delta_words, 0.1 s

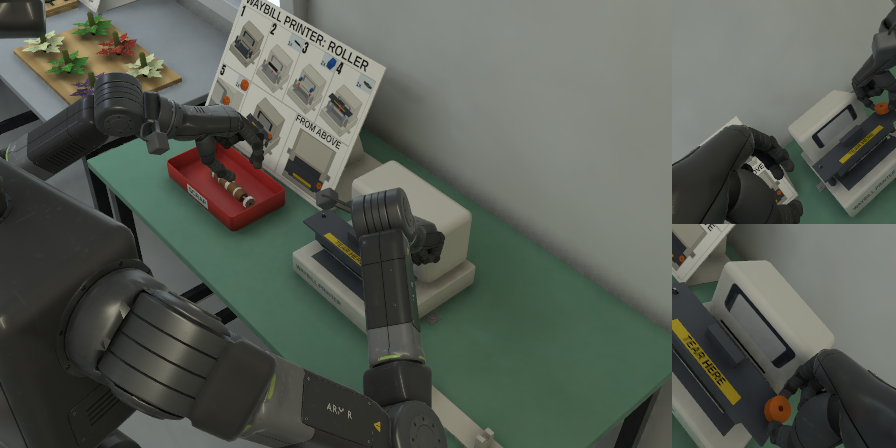R 100 927 933, 0 100 -1, 54 1 84, 11, tips 14 29 124, 15 66 125, 6 44 67, -10 40 60, -21 40 54. L -153 810 1049, 34 94 7, -84 33 -42, 30, tips 14 -24 124, 24 -69 125, 6 -69 125, -10 -40 66, -22 -39 60. Base. Camera 1052, 0 66 75, 100 1 0

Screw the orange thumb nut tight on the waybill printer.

R left 1 up 1 away 1 cw 30 close 11t503515496i502485496m500500499r500500499l500500499 L right 0t500500500i500500500m500500500l500500500
